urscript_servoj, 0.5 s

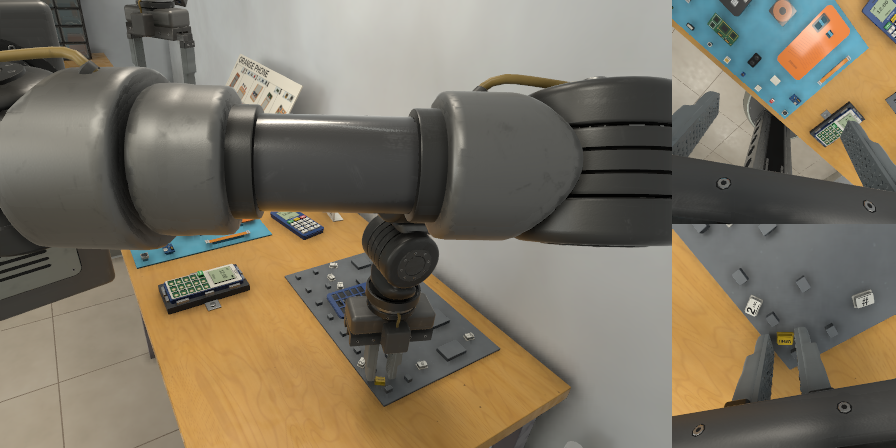R joints 97 46 -125 121 -62 -10 -78, 413 -320 878, -1 0 -100, 85 -52 -1, 20. L joints 142 40 -117 134 -70 35 -157, 381 264 1173, 0 0 -100, 39 -92 0, 110. Torso joints 774. Base. Camera 48 -606 1384, 58 64 -51, 76 -65 5
servoj([1.6952, 0.8011, -2.1778, 2.1151, -1.0803, -0.1761, -1.3544]) # right
rq_move(208) # right
servoj([2.4853, 0.6986, -2.0343, 2.3344, -1.2169, 0.6021, -2.7357]) # left
rq_move(0) # left
set_torso([0.774])
set_base([0.000, 0.000, 0.0000])

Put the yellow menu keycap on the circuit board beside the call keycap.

servoj([1.6726, 0.7983, -2.1793, 2.1007, -1.0697, -0.1911, -1.3574]) # right
rq_move(215) # right
servoj([2.4849, 0.6980, -2.0345, 2.3335, -1.2170, 0.6021, -2.7362]) # left
set_base([0.000, 0.000, 0.0001])
